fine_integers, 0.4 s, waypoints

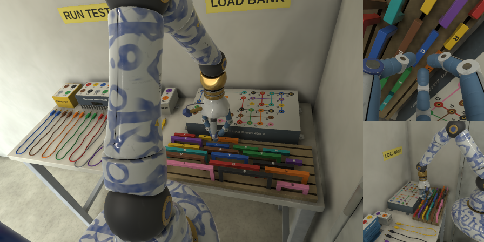R 442 -52 64, -10 1 -99, 99 5 -10, 16, tips 0 -20 146, 12 7 145, -12 7 145. Base. Camera -96 -185 645, 68 31 -67, 27 -95 -17
44233,-5194,6409,-21137,-22110,990,1600,0,-1970,14553,1235,695,14487,-1237,683,14485,0,0,0

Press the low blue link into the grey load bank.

44508,-5093,5287,-21697,-21538,958,2248,0,-1905,14705,1691,999,14699,-1696,990,14700,-7,13,0
